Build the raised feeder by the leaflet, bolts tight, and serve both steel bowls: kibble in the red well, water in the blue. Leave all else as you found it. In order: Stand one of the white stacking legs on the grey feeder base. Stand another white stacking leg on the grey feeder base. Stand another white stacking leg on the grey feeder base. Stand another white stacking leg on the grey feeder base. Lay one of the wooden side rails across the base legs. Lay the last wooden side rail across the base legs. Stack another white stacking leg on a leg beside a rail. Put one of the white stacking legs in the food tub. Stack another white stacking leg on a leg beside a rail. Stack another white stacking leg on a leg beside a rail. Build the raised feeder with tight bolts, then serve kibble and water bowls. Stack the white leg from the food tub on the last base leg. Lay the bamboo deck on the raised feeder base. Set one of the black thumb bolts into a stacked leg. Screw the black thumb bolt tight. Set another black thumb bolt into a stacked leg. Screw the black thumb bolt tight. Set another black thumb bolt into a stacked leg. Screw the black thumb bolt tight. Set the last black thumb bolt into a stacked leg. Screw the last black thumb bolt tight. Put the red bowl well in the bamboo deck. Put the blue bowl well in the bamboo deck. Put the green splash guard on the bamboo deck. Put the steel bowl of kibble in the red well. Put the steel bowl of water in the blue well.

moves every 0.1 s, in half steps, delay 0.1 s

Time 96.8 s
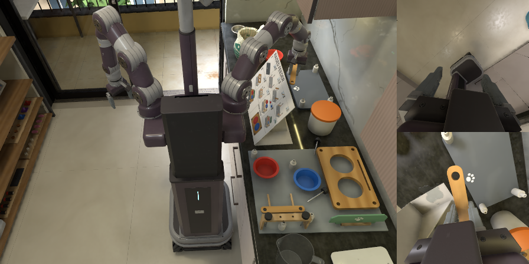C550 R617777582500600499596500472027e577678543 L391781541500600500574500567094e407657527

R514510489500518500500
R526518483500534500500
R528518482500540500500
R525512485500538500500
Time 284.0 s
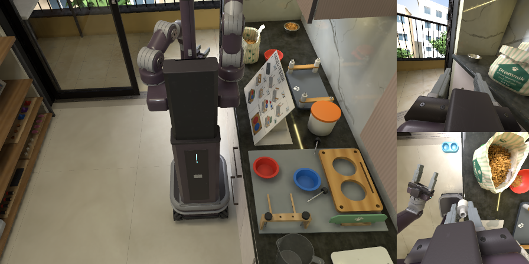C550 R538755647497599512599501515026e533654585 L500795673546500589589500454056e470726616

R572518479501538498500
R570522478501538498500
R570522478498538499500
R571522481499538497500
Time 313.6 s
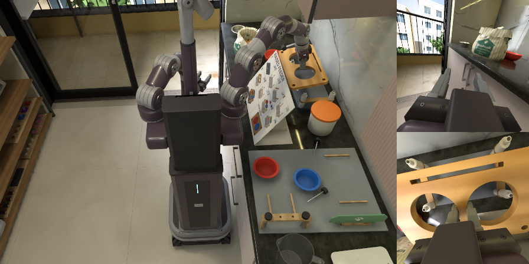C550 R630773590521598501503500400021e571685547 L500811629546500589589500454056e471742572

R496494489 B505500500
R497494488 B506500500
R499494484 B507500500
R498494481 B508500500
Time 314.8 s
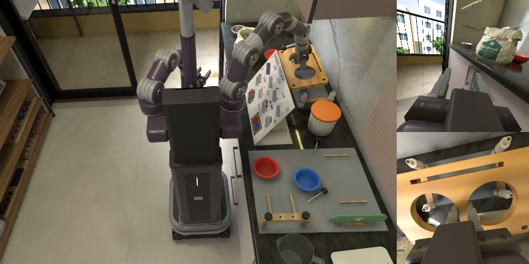C550 R630773590521598501504501400021e570682551 L500811640546500589589500454056e470742583

R498494468 B516500500
R498494463 B516500500
R498492463 B517500500
R498494463 B517500500
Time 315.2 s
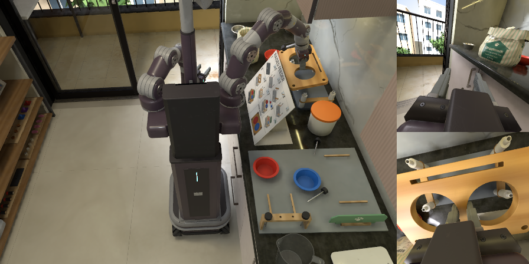C550 R630773590521598501504501400021e569680555 L500811646546500589589500454056e470742589

R498494463 B518500500
R498496463 B517500500
R498494463 B517500500
R498494463 B517500500
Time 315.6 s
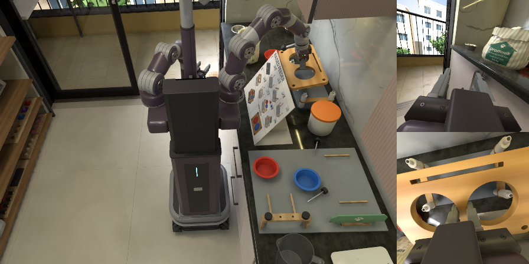C550 R630773590521598501504501400021e568678558 L499811654546500589589500454056e470742597

R498494463 B518500500
R498494466 B517500500
R498494466 B517500501
R498494463 B516500501
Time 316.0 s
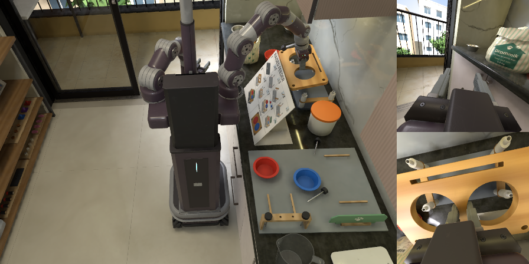C550 R630773590521598501504501400021e567677562 L499811661546500589589500454056e470742604

R497494465 B516500500
R498494468 B515500500
R497494470 B515500500
R498494472 B514500500
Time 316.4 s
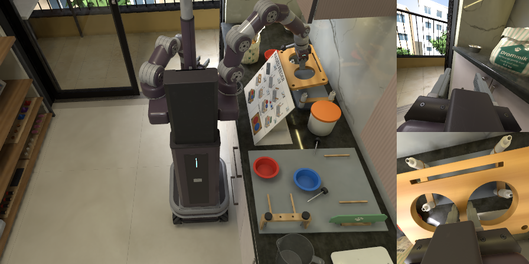C550 R629773590521598501504501400021e566676565 L499811668546500589589500454056e469742611

R498494472 B513500500
R497494474498500499500 B511500500
R499494475 B510500500
R500494478 B510500500
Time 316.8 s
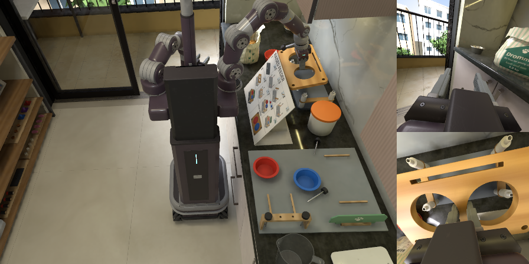C550 R629773591521598501504500400021e565675569 L499811673546500589589500454056e469742616

R498494481 B509500500
R496494485 B508499500
R496494485 B506499500
R498496486 B505500500
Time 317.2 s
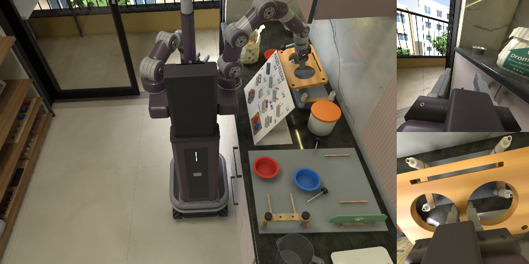C550 R629773591521598501504500400021e565674571 L499811677546500589589500454056e469742620

R499496488 B504501500
hold
B501500500
R497494496
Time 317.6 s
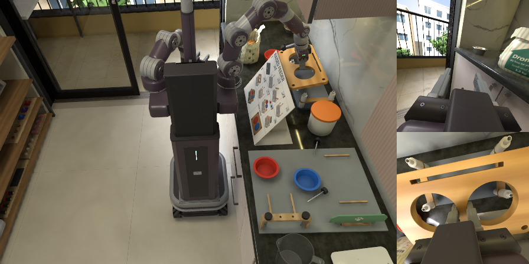C550 R629773591521598501504500400021e564674572 L498811679546500589589500454056e469742622

hold
hold
hold
R510500498500500504500
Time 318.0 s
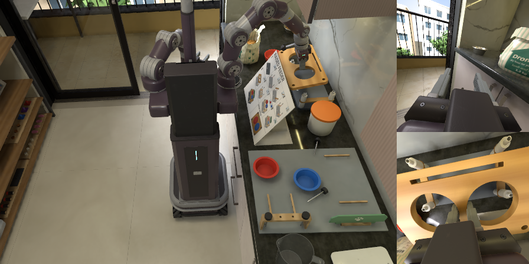C550 R630773590521598501504500400021e564674572 L499811679546500589589500454056e469742622

R526506497500500509500
R540512495501500512500
R547516494500500513500
R549516495499502515500
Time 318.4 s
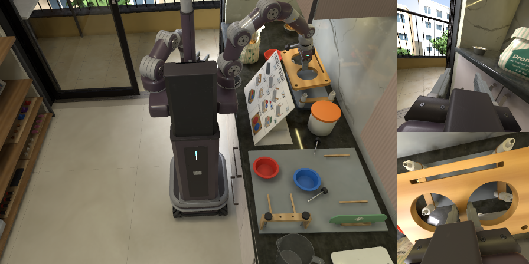C550 R635775590515599501504500400021e571678573 L498811679546500589589500454056e469742622

R546516496500502513500
R537516496500500509500
R527518495501500507500
R513518495
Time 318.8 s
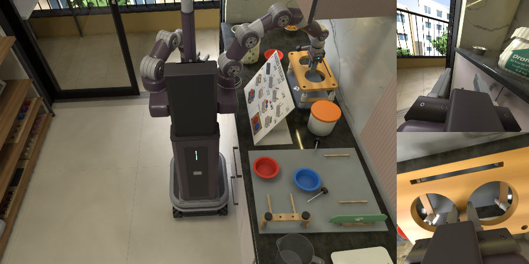C550 R645780590504600500503500400021e584687574 L499811679546500589589500454056e469742622

R504518497
R499510497
hold
hold
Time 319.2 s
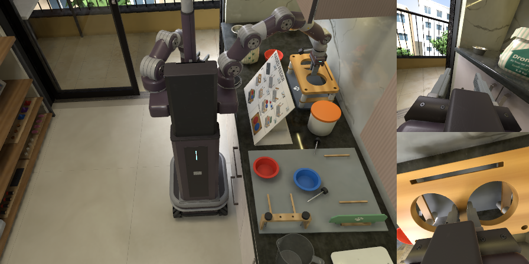C550 R647784590502600500503500400021e587691574 L498811679546500589589500454056e469742622

hold
R498494499
R497498501499500502500
R497500501
R498502499500498500500
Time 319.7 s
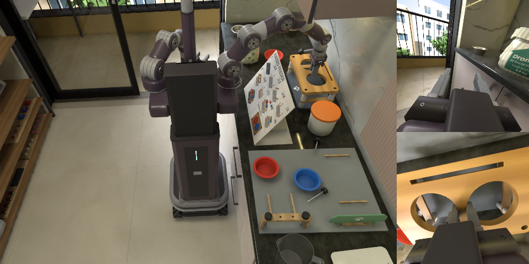C550 R647785590501600500503500400021e588691575 L498811679546500589589500454056e469742622

R497502496
R497502496
R496504498
R498506499
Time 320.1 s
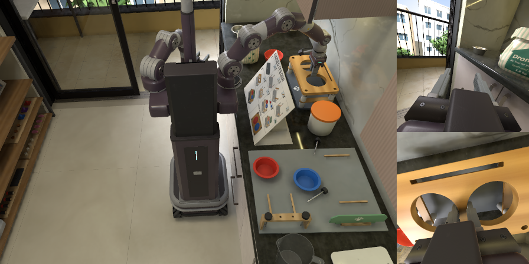C550 R647786590502600499504499400021e588692575 L498811679546500589589500454056e469742622

R496508498
R499494497500500500500
R496490498504500502500
hold
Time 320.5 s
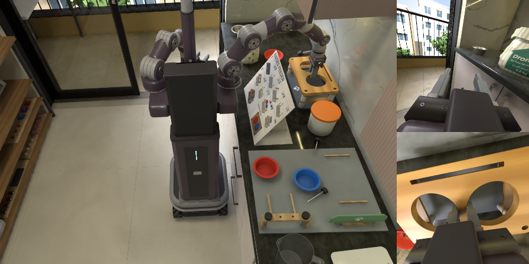C550 R647787590502600498504498400022e588693575 L498811679546500589589500454056e469743622

hold
hold
hold
R497486501505500503500
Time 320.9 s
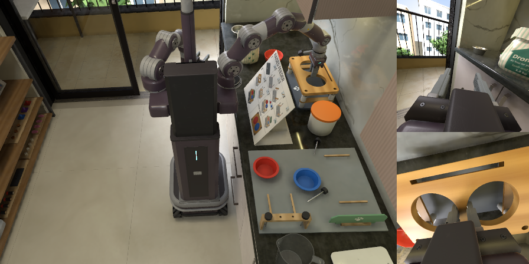C550 R647787590502600499504499400022e588692575 L498811679546500589589500454056e469742622

R497478501506502505500
R496480498505502503500
hold
hold
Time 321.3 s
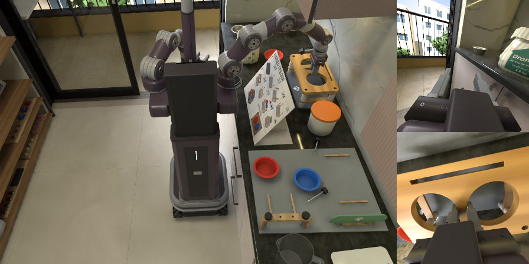C550 R647784590500600503503503400022e588692574 L499811679546500589589500454056e469742622

hold
hold
R499496497498500499500
R497498496
R497500496
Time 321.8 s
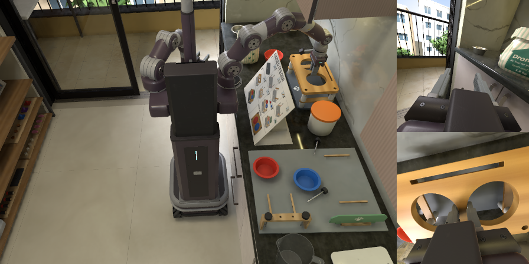C550 R647785590500600502503502400022e588692574 L498811679546500589589500454056e469742622

R497502496
R496502498
R496504498
R496504498
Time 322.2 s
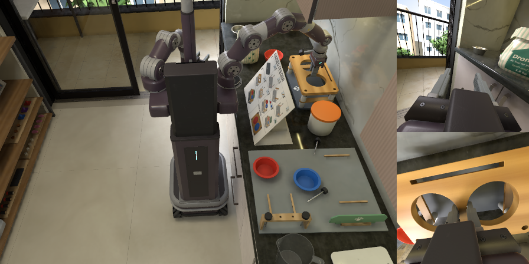C550 R647786590500600502503502400022e588692574 L499811679546500589589500454056e469742622

R497504496
R499504497
R498504499
R498504499
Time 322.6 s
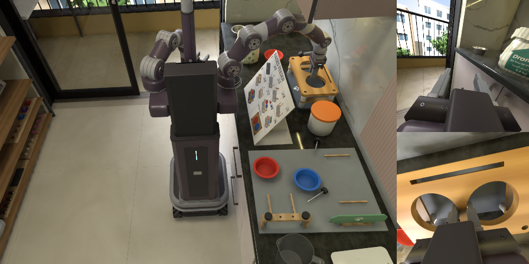C550 R647789590500600502503502400022e589693574 L498811679546500589589500454056e469742622

R496502498
R497500496
hold
R496494498
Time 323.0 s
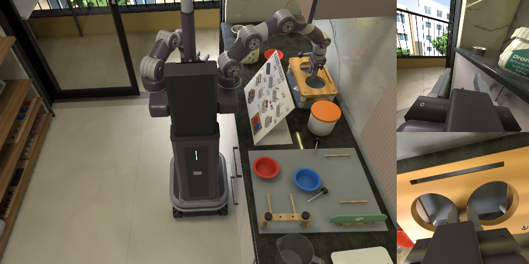C550 R647790590500600501503501400022e590694575 L498811679546500589589500454056e469742622

hold
hold
hold
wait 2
R499498497500500500525
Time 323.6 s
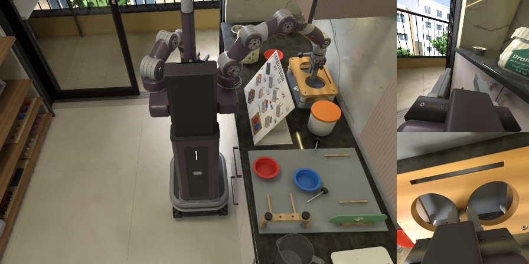C550 R647790590500600502503502400022e589694575 L498811679546500589589500454056e469742622

hold
R496498498
hold
R498494499
R496474498
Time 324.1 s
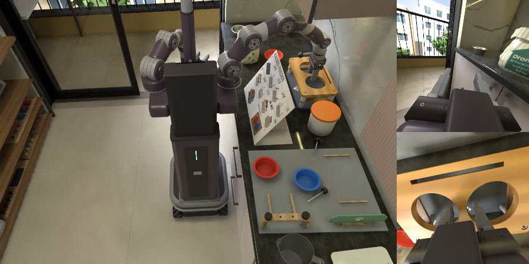C550 R647790590500600501503501400047e590694575 L498811679546500589589500454056e469743622

R493452501
R478444518501494498500
R460450538502488496500
R440466560500482496500
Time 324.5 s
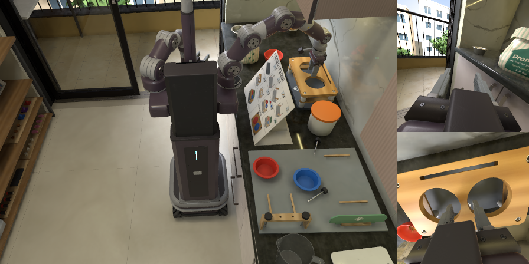C550 R645782592501600502505502400047e586689575 L498811679546500589589500454056e469743622

R427482574501478494500
R420490579501476494500
R415488575501476494500
R407486564503476493500
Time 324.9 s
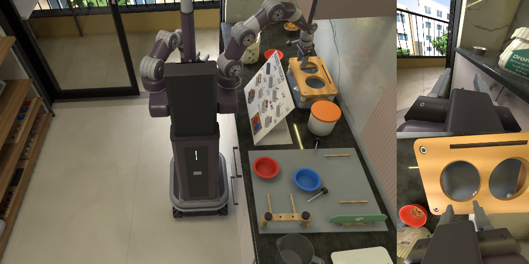C550 R631777606506600502520501402047e574682580 L498811679546500589589500454056e469743622

R401482550503476493500
R392478535503476495500
R390476525504476495500
R390476516504476495500
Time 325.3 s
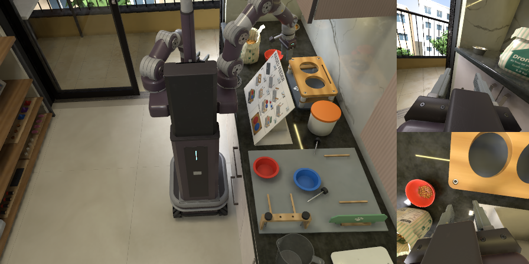C550 R611774617511599505536500407047e559674581 L498811679546500589589500454056e469742622

R394476513504476495500
R413480510504480497500
R439486506503486499500
R468494502
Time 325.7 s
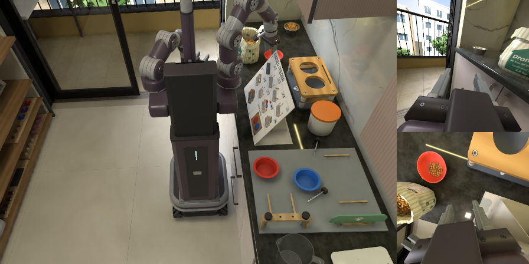C550 R590769620515598510551501414047e544668575 L498811679546500589589500454056e469743622

hold
hold
hold
R497496496
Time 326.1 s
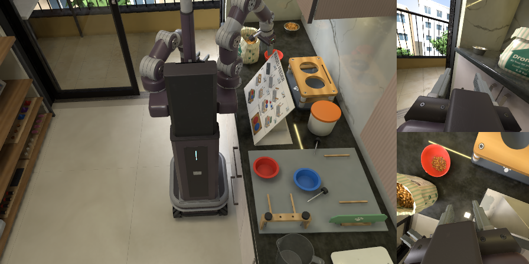C550 R587769621514598511554501416047e542668574 L499811679546500589589500454056e469743622

R497488496e503488504 L497490496e500492500
R496476498e503474504 L499476497e500478500
R498462499e503462504 L498460499e500464500
R499450497e500454500 L498450499e500452500
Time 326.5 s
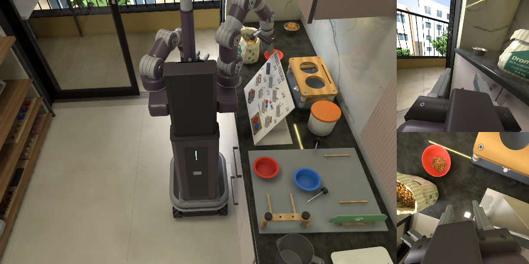C550 R586766621514598511553501416047e542665574 L498809679546500589589500454056e469740622

R499440497e497448496 L498440499e500442500
R497440496e497450496 L499440497e500442500
R496446498e500452500 L497448496e500450500
R498450499e502452501 L496450498e500452500
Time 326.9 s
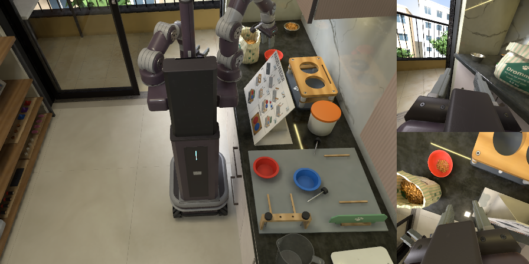C550 R586755620514598511554501416047e542655574 L499797679546500589589500454056e469729622

R498452499e502454501 L498452499e500454500
R499454497e502456501 L498454499e500456500
R497458496e501456503 L499458497e500460500
R497466496e505458507 L497466496e500468500
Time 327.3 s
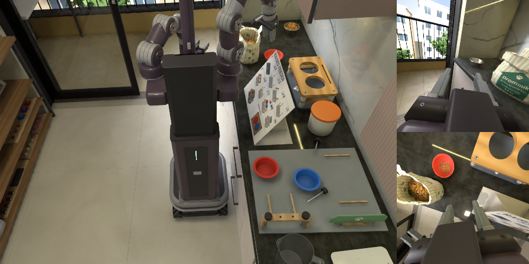C550 R587745621514598511554501416047e542645574 L498788679546500589589500454056e469719622

R496480498e505474504 L497480496
L498492499
hold
hold
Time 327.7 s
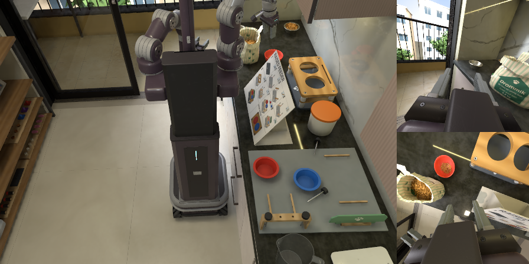C550 R586741621514598510554501416047e543639575 L498783679546500589589500454056e469715622

hold
hold
R499496497 B495500500
B487500500
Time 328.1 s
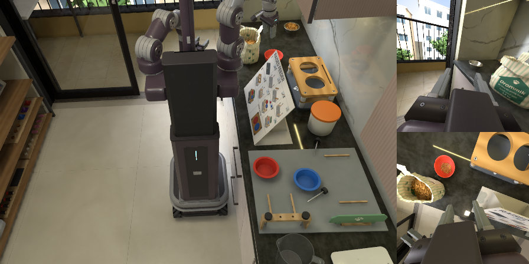C550 R586741621514598511554501416047e542639574 L498783679546500589589500454056e469715622

B478500500
B470500500
B462500499
B455500499
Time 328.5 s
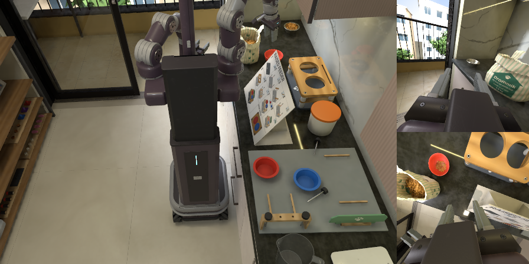C550 R587741610514598510554501416047e542639566 L499783669546500589589500454056e469714613

B448500500
B442500500
R497498496 B437500499
B433500499
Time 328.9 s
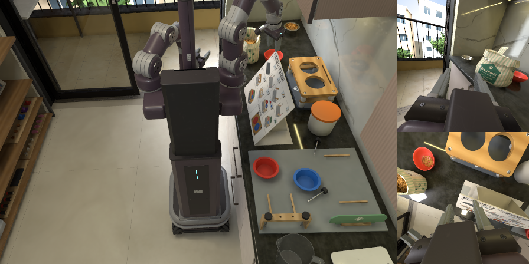C550 R588741588514598510553501415047e543639544 L500783646546500589589500454056e470714592

B430500500
B428500500
B427500499
B427500499
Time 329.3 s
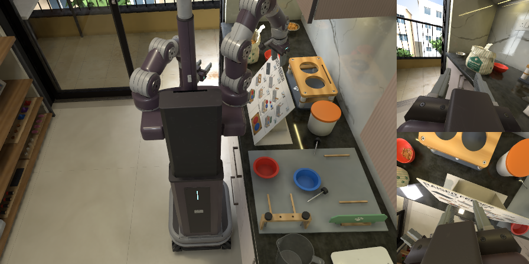C550 R589741558514598511553501415047e544639515 L501783616546500589589500454056e471714563

B429500499
B431500499
B435500499
B439499500
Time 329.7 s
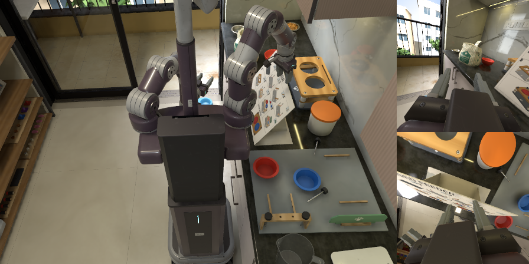C550 R590741527514598511553502415047e546639485 L502783586547500589589500453056e472715533

B444499500
B451500500
B458500499
B465500499
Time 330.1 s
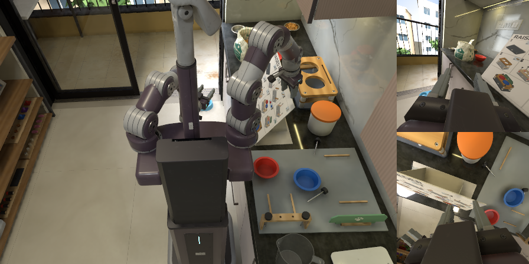C550 R591741504514598511553502415047e546639461 L503783563547500588588501453056e473715509

B473500500
B482500500
B491500500
hold
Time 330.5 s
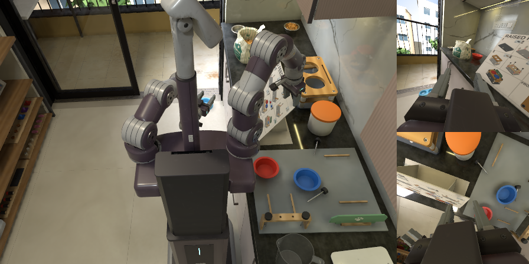C550 R591740494514598511553502415047e547639449 L504783553547500588588500453056e474714497

hold
hold
hold
hold
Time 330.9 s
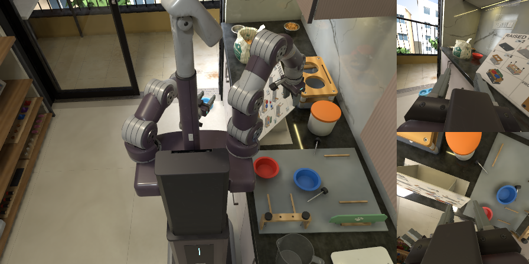C550 R591741495514598510553501415047e547639448 L503783554547500588588500453056e474714496

R502502477501506498500
R507510457502514496500
R512518433504524497500
R517522413506530496500
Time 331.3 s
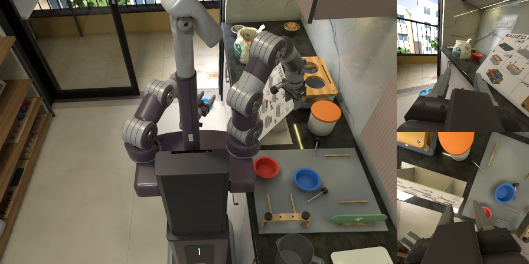C550 R592742489516598510547502412047e546639447 L503783553547500588588500453056e474714496

R519524403506534496500
R520526401504538495500
R520526401504542495500
R521526399506542496500
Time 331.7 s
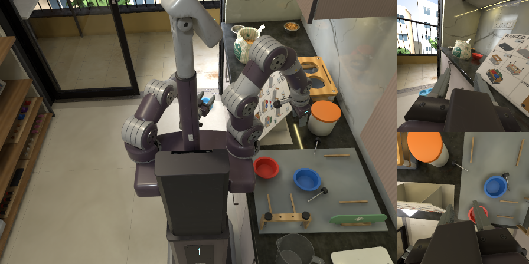C550 R597748469521597511523506403047e545639441 L503783553547500588588500453056e474714496

R519526398504544495500
R515526397502544492500
R510526399500544491500
R504526398499544493500
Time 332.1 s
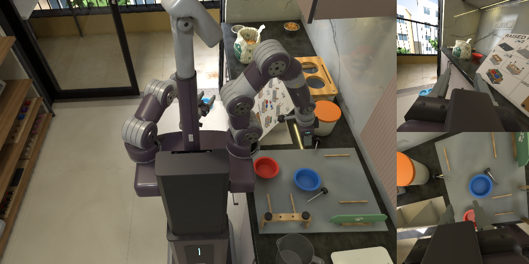C550 R601754449527596507492510401047e547641437 L504783553547500588588500453056e474714496

R497528399499544493500
R489530400499542493500
R484530398496542494500
R479530395494542495500
